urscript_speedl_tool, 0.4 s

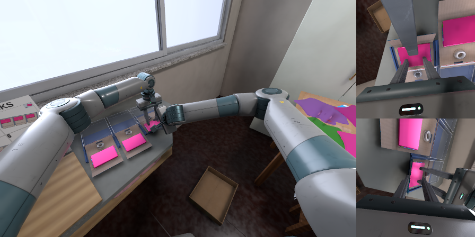R -115 501 537, -41 71 57, -42 -70 57, 43. L -155 529 591, 0 100 0, -81 0 -59, 49. Base. Head -9 40. Camera 555, 0 65 76, 100 0 0

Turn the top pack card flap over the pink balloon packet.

speedl(in_tool([0.000, 0.042, 0.051, 0.00, 0.00, 0.00]), a=5) # right
rq_move(170) # right
speedl(in_tool([0.003, 0.001, 0.001, 0.00, 0.00, 0.00]), a=5) # left
rq_move(157) # left
set_base([0.000, 0.000, 0.000])
set_head([0.00, 0.00])
